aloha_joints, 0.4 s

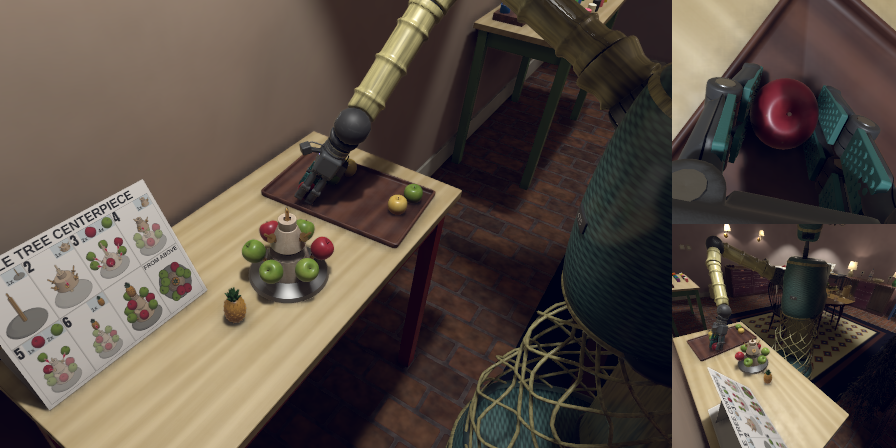R joints 122 38 27 112 61 33 86, 781 -268 34, 47 2 -88, 5 -100 1, 44. Torso joints 633. Camera 514 808 866, 13 -75 -65, -98 -20 3
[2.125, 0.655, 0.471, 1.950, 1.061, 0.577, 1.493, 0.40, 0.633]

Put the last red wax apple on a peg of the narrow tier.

[2.198, 0.653, 0.459, 1.984, 1.126, 0.588, 1.452, 0.33, 0.633]
